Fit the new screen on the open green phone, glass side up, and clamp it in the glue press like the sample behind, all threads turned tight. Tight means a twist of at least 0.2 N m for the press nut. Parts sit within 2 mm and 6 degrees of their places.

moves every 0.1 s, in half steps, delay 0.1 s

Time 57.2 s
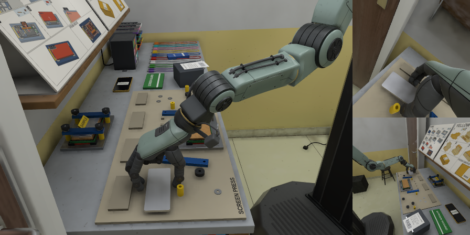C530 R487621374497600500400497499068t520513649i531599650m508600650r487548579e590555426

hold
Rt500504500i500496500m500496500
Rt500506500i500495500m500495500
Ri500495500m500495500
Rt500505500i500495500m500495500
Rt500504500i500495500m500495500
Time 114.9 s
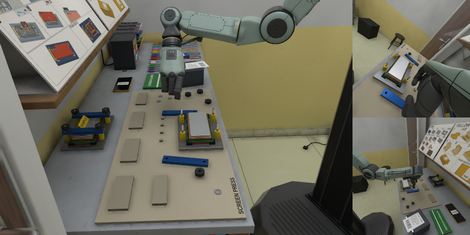C530 R498608464500600497494497400018t522530629i523581630m508552588r487548579e576550471

R485522508
R490522505
R492522504
R495518503
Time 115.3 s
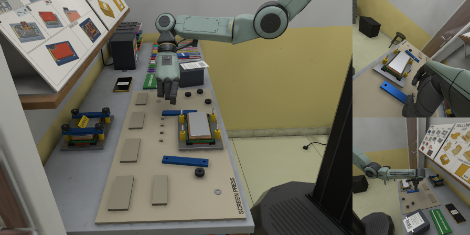C530 R496613465500600498495498400018t522530629i523582631m507552589r487548580e573548472

R497516501
R500516500
R500512500
R500508500
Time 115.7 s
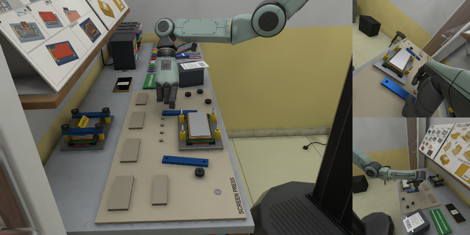C530 R495617465500600498495498400018t522530629i523582631m507552589r487548580e572547472

hold
hold
R500500500
hold
R500502500
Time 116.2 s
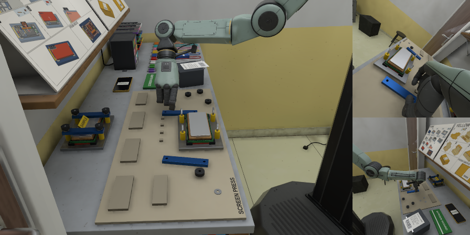C530 R495618466500600498495498400018t522530629i523582631m507552589r487548580e572547472

R500514500
R500526500500498500500
R500530500
R498530499
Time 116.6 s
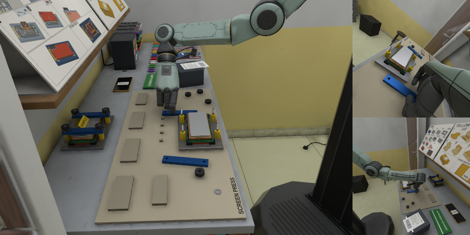C530 R495623466500600498496498400018t522530629i523582631m507552589r487548580e570545473

R500524500
R500516500
R500508500
hold
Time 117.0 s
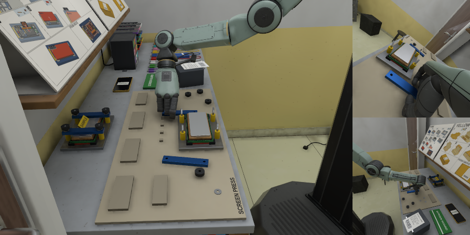C530 R495626465500600498496498400018t522530629i523582631m507552589r487548580e569544473

hold
Rt500504500i500496500
Rt500505500i500495500
hold
Rt500503500i501495500
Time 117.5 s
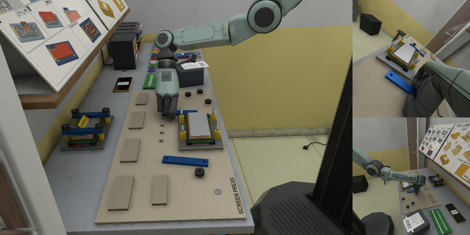C530 R495626465500600498496498400013t522533629i523579630m507552589r487548580e569544473

Ri501495500
Ri501495500
Ri499500500
Rt500502498i500497498r500500499
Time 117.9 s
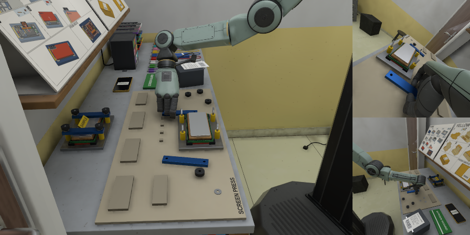C530 R495626465500600498496498400010t522535629i524575631m507552589r487548580e569544473

Rt501506497i501494497m501500497r500500496
Rt501509496i502490496m501500496
Rt501508497r500500496
Rt501509497i502490497m500500496r500500497
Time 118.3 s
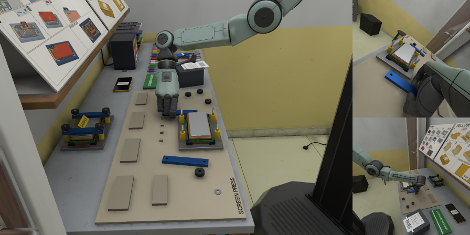C530 R495627465500600498496498400008t522536628i524574630m508552587r487548577e569544473

Rm500500496r500500497
Ri501490496m500500496r500500497
Rm500500496r500501497
R500496500
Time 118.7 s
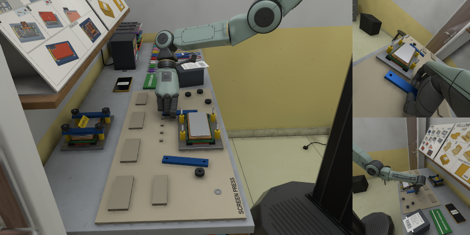C530 R495626465500600498496498400008t522536628i524574630m508552581r487549572e569544473

R500486500m500500496r500501497
R501470496
R504456493
R514446483501498498500m500502498r500501498
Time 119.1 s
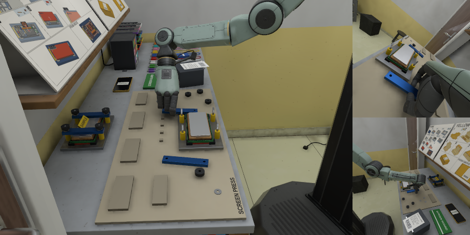C530 R495622465500600498496498400008t522536628i524574631m508552577r487550569e572547472

R523440472501496496500
R533446456500496494500
R541456442498496493500
R544472440498494493500
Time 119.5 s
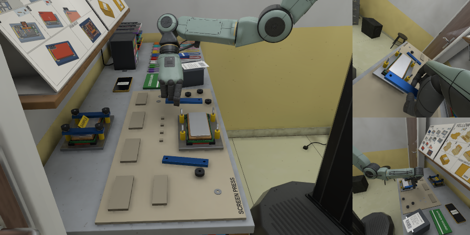C530 R499611459502600499498499400009t522536628i524574631m508554575r487551568e577551468

R540486445
R530500459499498496500
R518514476
R509516490
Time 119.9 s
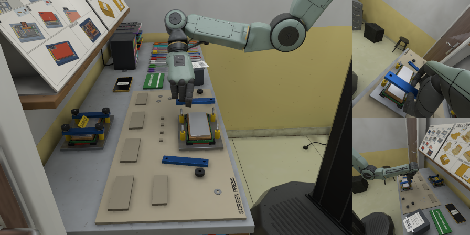C530 R509607447505600499501499400009t522536628i524574631m508554575r487551567e585556462

hold
hold
hold
R500500500498500499500
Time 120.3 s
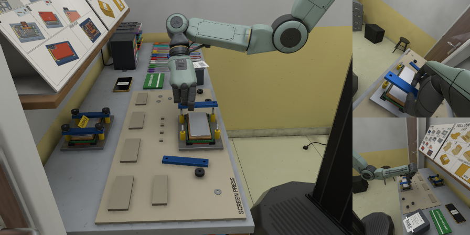C530 R509609446506600498501498400009t522536628i524574631m508554575r487551567e585557462

R498502499496500501500
R497504501496500501500
hold
R499502502
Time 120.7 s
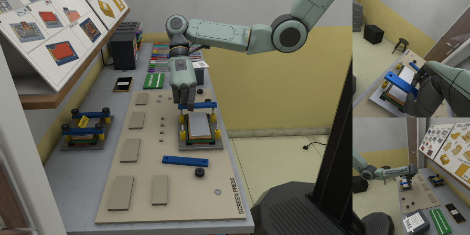C530 R509610446505600496501496400009t522536628i524574631m508554575r487551567e585556463

R500504500
R502506501
R502506501
R500506500
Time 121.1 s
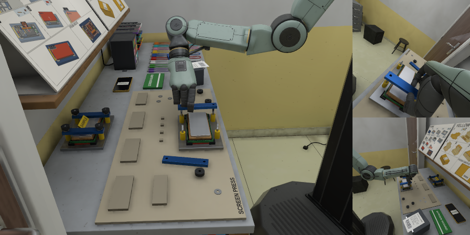C530 R509611447505600496501496400009t522536628i524574631m508554575r487551567e585556463

R500506500
hold
hold
hold
R500508500
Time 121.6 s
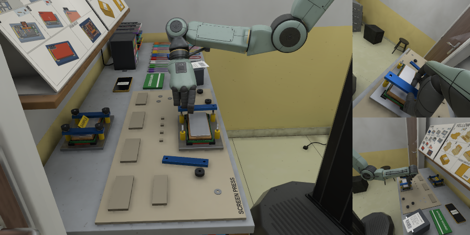C530 R509612447505600496501496400009t522536628i524574631m508554575r487551567e585556463

R500516500
R500518500
R500516500
R500512500
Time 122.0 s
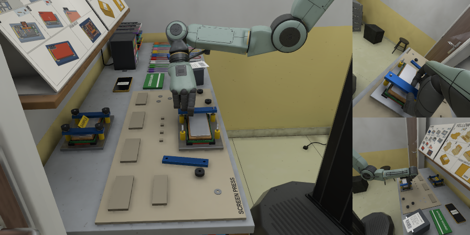C530 R509615447506600496501496400009t522536628i524574631m508554575r487551567e585556463

R500508500
R500504500499500502500
hold
hold
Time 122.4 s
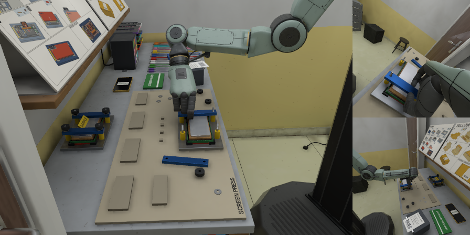C530 R509617447505600495501495400009t522536628i524574631m508554575r487551567e585556463

hold
Rt500505498i501495497r500501500
Rt500501500i500499500r500500501
Rt500499500i500501500r500499500
Rr500499500
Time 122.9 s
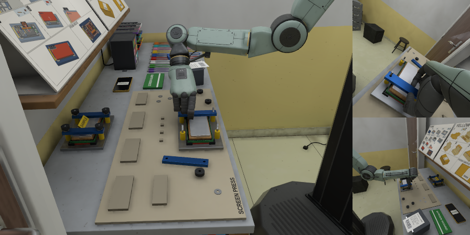C530 R509617447505600495501495400009t522536629i524574631m508554575r487551568e585556463

Rt500498500i500501500
hold
Rt500494501i499505499m500500501
Rt500494500i499507499m500499506r500499506
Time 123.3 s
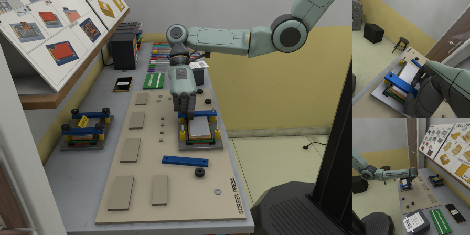C530 R509617447505600495501495400012t522534629i523576631m508554575r487550568e585556463

Rt500496500m500499507r500498508
Rt500500499i500503500m500500507r500499509
Rm500500507r500500506
Rm500500506r500500504
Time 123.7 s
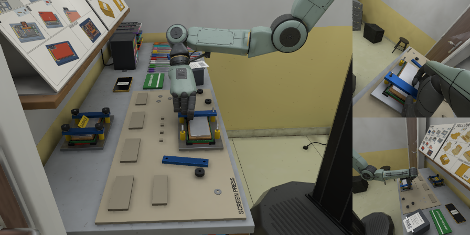C530 R509617447505600495501495400020t522529629i523583630m508553583r487548576e585556463

Rm500499505
hold
Rr500500501
hold
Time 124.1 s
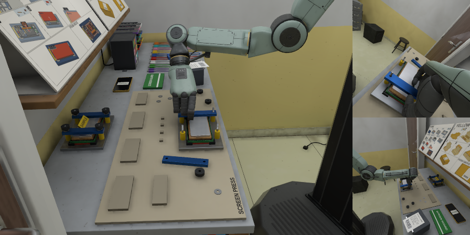C530 R509617447505600495501495400019t522530628i523583630m508552589r487548580e585556463

hold
R499484497
R497468491
R490462465500502500500
R482466436500506500500
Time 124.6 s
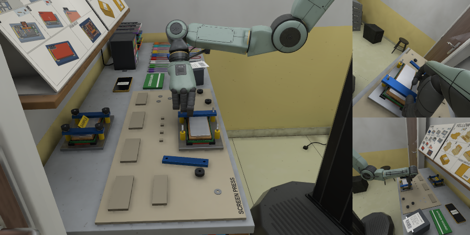C530 R508612445505600495500495400019t522530628i523583630m508552589r487548580e585556462

R476476417501508503500
R472486408503510503500
R472492403501512503500
R472496403501514504500
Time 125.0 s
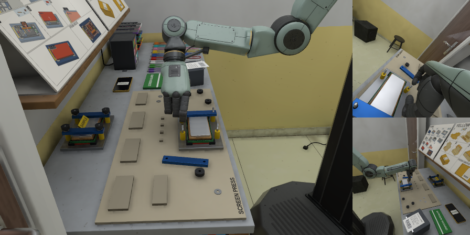C530 R502607423503600497492497400019t522530628i523583630m508552589r487548580e583556454

R471506405501512504500
R472514408501512504500
R476528423501510504500
R482540442499506504500
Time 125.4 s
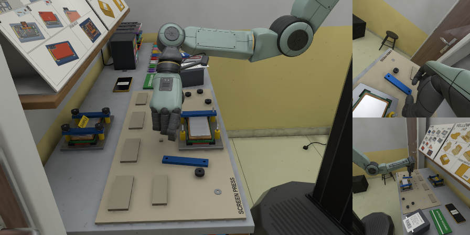C530 R496611403501600499484499401019t522530628i523583630m508552589r487548580e580554446

R489540467
R495534488499502502500
R499520497
hold
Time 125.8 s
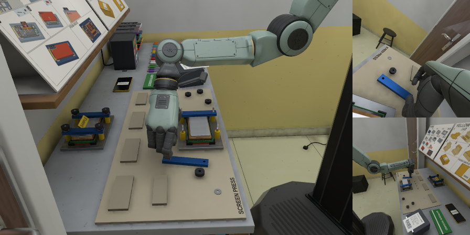C530 R494618399500600499482499402019t522530628i523583630m508552589r487548580e579553444

R500500500
hold
R500502500
R500514500
R500526500
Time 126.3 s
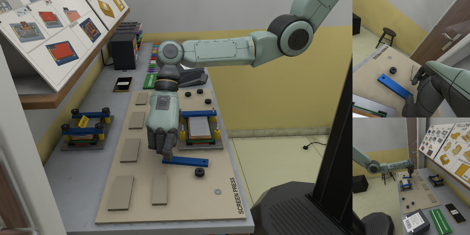C530 R494618399500600498482498402019t522530628i523583630m508552589r487548580e579553444

R500532500
R500530500
R502524501
R502516501
